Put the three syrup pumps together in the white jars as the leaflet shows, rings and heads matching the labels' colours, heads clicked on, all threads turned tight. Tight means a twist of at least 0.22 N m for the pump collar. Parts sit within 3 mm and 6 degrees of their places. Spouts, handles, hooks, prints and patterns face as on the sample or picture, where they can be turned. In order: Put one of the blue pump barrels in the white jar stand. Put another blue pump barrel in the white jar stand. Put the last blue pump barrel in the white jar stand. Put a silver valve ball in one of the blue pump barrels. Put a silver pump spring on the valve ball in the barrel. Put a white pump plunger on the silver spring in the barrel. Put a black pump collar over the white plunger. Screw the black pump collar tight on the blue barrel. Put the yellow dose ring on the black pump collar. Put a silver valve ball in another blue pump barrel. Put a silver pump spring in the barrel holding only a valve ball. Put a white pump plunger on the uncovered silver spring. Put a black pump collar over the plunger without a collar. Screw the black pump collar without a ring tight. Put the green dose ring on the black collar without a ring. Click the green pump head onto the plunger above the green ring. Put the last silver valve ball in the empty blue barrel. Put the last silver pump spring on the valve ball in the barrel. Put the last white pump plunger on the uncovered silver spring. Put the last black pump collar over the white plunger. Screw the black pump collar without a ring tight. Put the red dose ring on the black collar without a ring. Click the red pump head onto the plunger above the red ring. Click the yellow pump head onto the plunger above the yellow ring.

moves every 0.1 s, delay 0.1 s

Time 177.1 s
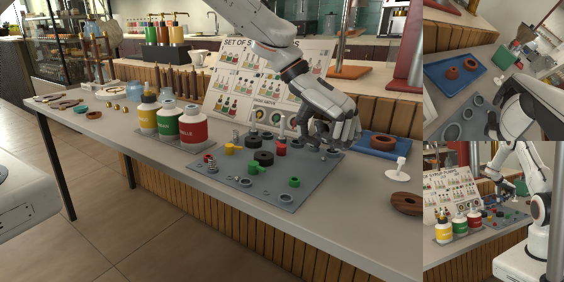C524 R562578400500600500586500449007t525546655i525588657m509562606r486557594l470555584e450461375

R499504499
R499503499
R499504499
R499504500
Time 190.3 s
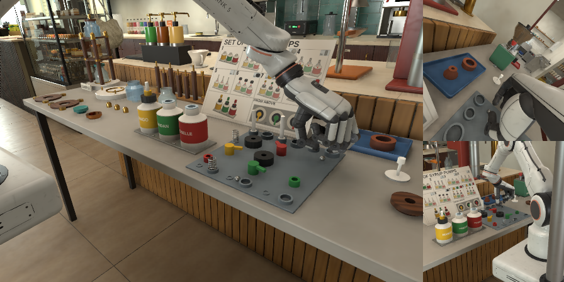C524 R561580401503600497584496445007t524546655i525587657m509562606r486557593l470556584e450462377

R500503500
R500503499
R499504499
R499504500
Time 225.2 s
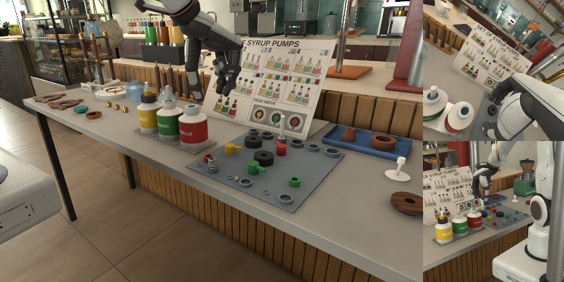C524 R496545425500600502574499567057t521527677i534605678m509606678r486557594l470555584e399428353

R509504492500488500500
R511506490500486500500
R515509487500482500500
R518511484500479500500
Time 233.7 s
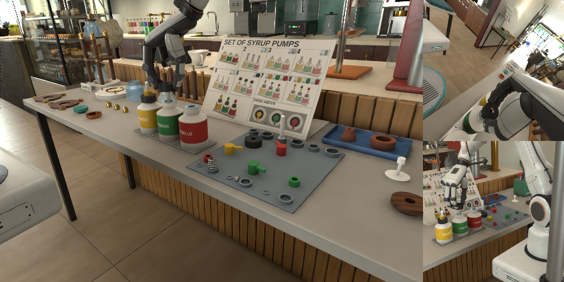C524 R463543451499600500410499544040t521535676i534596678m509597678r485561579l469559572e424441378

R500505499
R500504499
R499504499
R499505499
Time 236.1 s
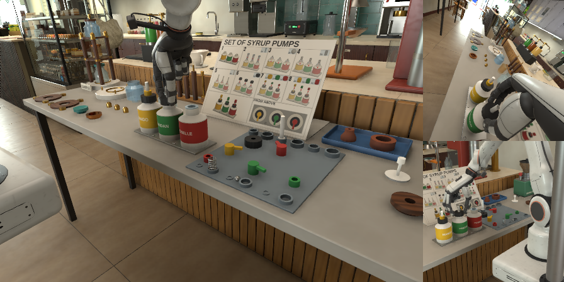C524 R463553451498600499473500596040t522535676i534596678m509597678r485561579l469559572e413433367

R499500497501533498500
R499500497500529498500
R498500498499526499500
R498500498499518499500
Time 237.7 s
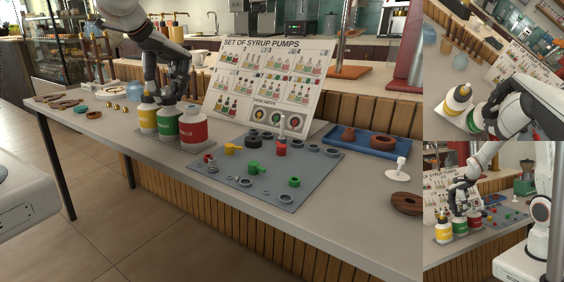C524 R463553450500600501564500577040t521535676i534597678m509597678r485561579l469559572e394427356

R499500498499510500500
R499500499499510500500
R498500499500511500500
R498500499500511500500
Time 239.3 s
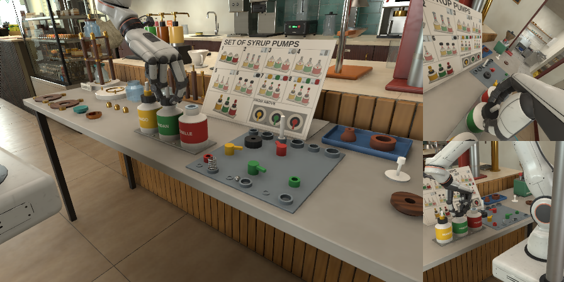C524 R463553450501600500577499436040t522535676i534597678m509597678r485561579l469559572e400435382

R501500501500552501500
R501501501500552501500
R501500500500552501500
R501500500501552501500
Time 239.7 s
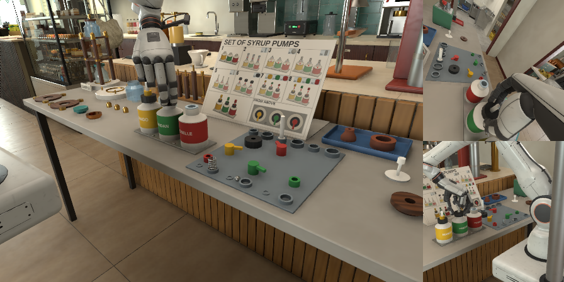C524 R463553451501600499509499400040t521535676i534597678m509597678r485561579l469559572e410447397

R502501500501553501500
R502500499501552501500t502512498
R502500499501546501500t501506499i499496499m500497499
R501500499502538501500t500499500i500501500m500501500
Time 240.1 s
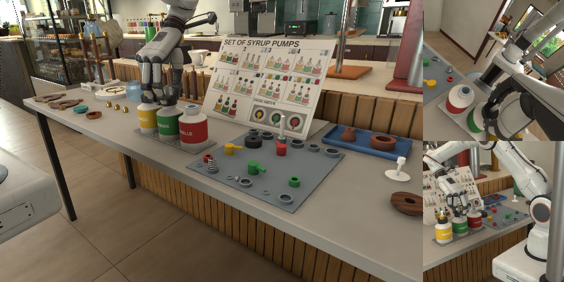C524 R463553451501600498443499418040t522535676i534597678m509597678r485561579l469559572e423456401

R501500499502523500500
R501500499502509500500t500499500i500502500m500502500
Rt500498500i500502500m500502500
R500499499t500496500i500504500m500504500
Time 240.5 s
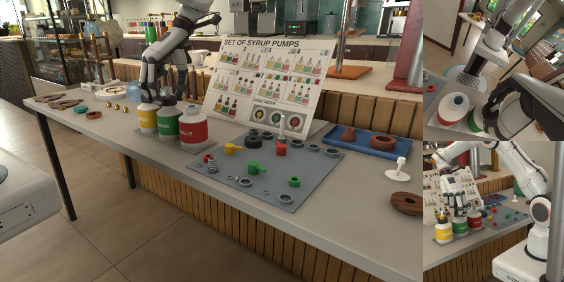C524 R463554451500600499417500444044t521533676i535599678m509600678r485561579l469559572e427456398

R500499499500491500500t500496500i499505500m500505500r500497504l501498505
R499499499500478500500m500503500r500498504l500498504
R498499500500464500500i499501500r500497509l501497508
R498499500500453500500r500499505l501499505
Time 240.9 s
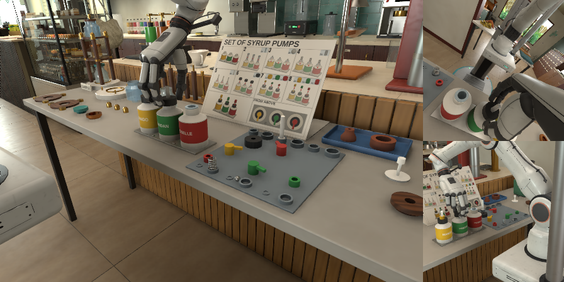C524 R463554451500600500427500432053t521530676i534604678m509604678r485559583l469557576e426456399

R499499500499448499500l501500504
R499498499499448499500r500500503l501500502
R499498499499447499500l501500502
R499498499499448499500r500500503l501500503
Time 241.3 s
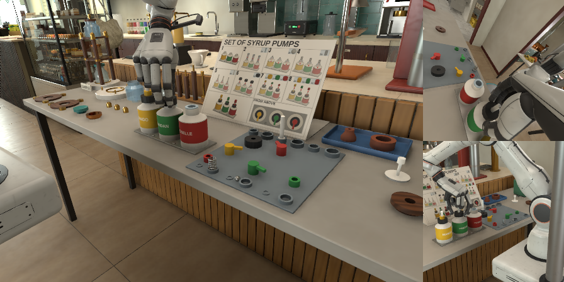C524 R463554451499600500503500400053t521529676i533604678m509604678r486558590l469556582e415451400

R499499499500449499500r500500503
R499498499500448499500l500499502
R499498498500447499500r500499502
R499498498500447499500
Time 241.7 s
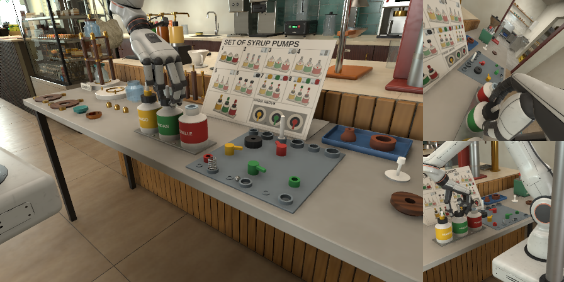C524 R463554451499600500565500424053t521529676i533604678m509604678r486558593l470556584e404439389

R499498498500449499500l501500500
R499498498501449499500
R499498498501451500500
R499498498501452500500
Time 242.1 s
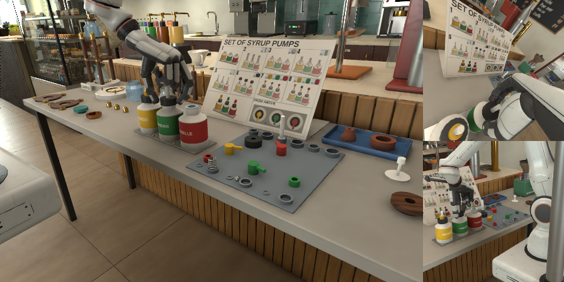C524 R463554450499600499600500492053t521529676i533604678m509604678r486557594l470555585e397430370

R500498498501459499500
R500498498502474499500
R500499499502486500500
R500499499501490500500
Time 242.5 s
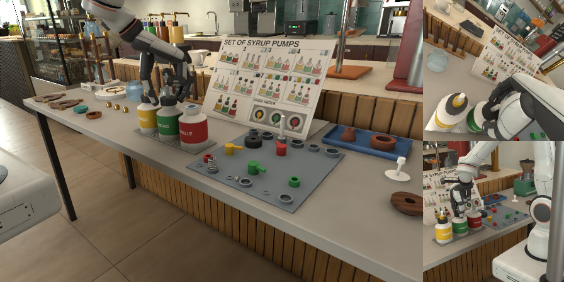C524 R462554450500600499586500550053t521529676i533604678m509604678r486557594l470555585e394428359

R500499499501490500500
R500499498501490500500
R500499499500490500500
R501499499500491500500
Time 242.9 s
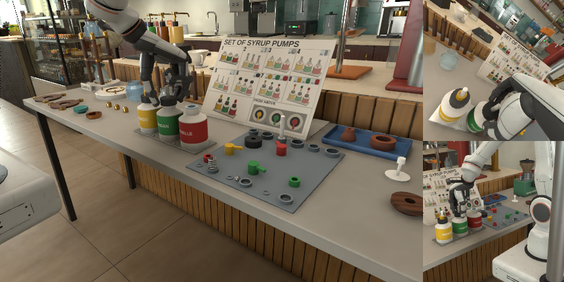C524 R462554450500600500577500564053t521529676i533604678m509604678r486557594l470555585e394427357

R501499499500491500500
R500500499500490501500
R500499499501490501500
R500500499501490500500
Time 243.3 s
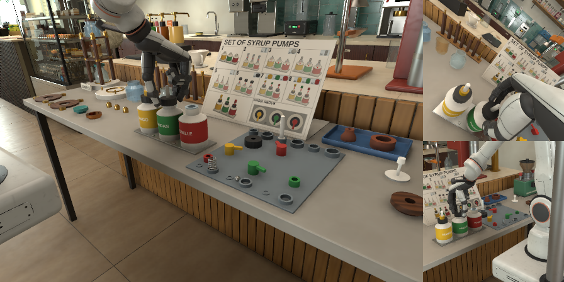C524 R463554450499600499567501574053t521529676i533604678m509604678r486557594l470555585e394427356

R500499499500491500500
R500500499500491500500
R500499499500491500500
R500499499500491500500
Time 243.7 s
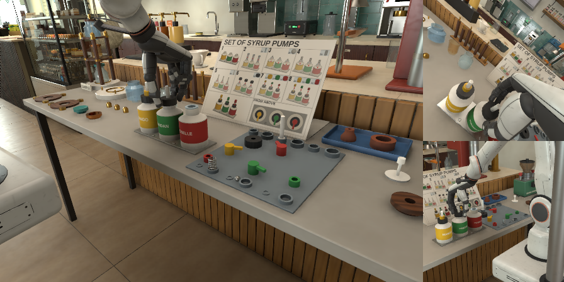C524 R463554450500600499557501582053t521529676i533604678m509604678r486557594l470555585e395427356

R500499500501491500500
R500500500501490500500
R500499500500490500500
R500499499500491500500
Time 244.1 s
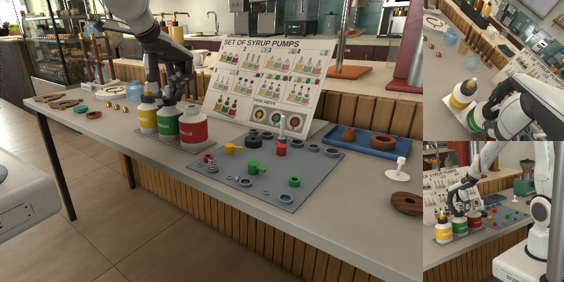C524 R463554450500600500545500589053t521529676i533604678m509604678r486557594l470555585e397428357

R500499499500491501500
R500499499500490501500
R500499499500483500500
R500500499501475500500
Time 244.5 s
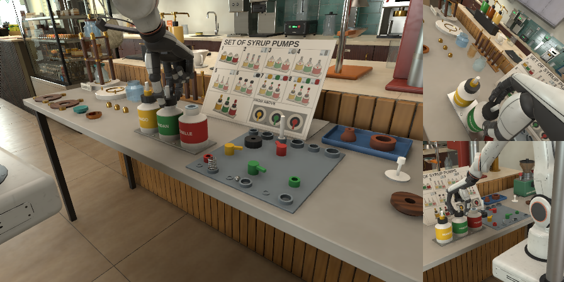C524 R463554450500600499529501596053t521529676i533604678m509604678r486557594l470555585e399428358

R501500500501471500500
R501500500500466501500
R501500499499459501500
R501500499499453501500
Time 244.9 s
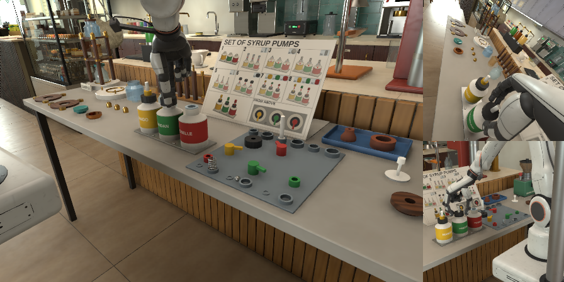C524 R463553450501600500480500598053t521529676i533604678m509604678r486557594l470555585e407431363

R501500499500450501500
R501501499499451502500t500504501i500495500m500495500
R500501499498459502500t500504501i500494500m500494500
R500500500498471501500t500505500i500494500m500494500
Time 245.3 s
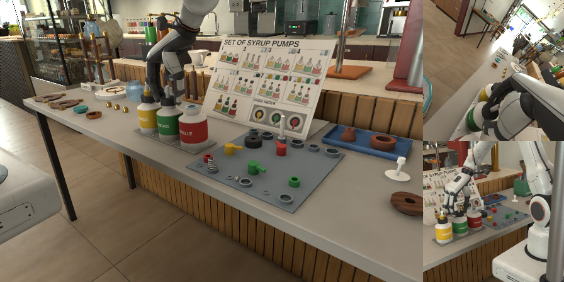C524 R463553450501600501425500566051t521530677i533602678m509603678r486557594l470555585e421439374

R500500499499486501500t500506500i500499500m500494500
Rt500506499m500499499
Rt500503499i500496499m500498499
R500500498499500500500t501507498i500492498m500495498r500501497l500501497
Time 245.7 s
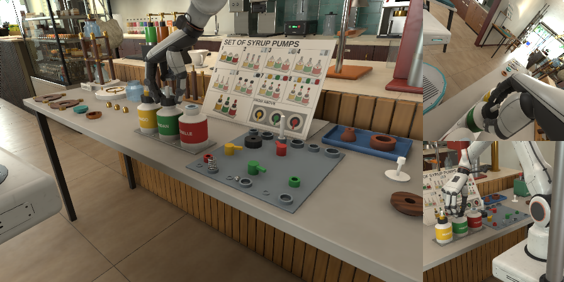C524 R463553451500600500410499544042t521535677i534600679m509598678r486557594l470555585e426443380

Rt501512497i499490498m500492498r500500496l501500496
Rt501514497i499490498m500491497r500500496l501501496
R500499498500505500500r500500496l501501496
R499499498500517500500r500500496l501501496
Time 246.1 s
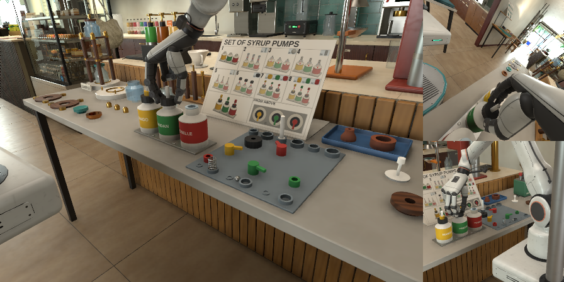C524 R463554451499600500411499545040t521536676i534598678m509597678r486557590l470556581e426444380

R499499498500530499500t502514497r500501496
R499499498500542499500r500501496l500501497
R499499498500549500500
R499499497501552499500t503514497r500501496l500501497
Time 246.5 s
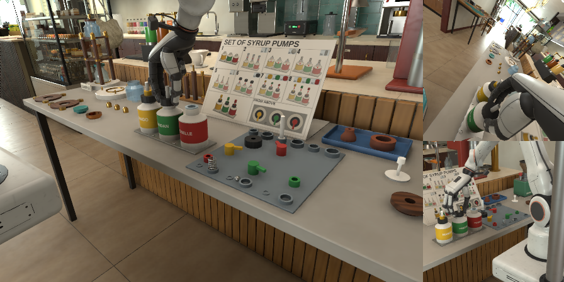C524 R463554450499600499443500582040t520536676i534597678m509597678r486558584l470557576e420438373

R499499497501548498500
R498499498501540498500r499501497l500501497
R498499498501532499500
R498499498500528499500r499502498l500501499
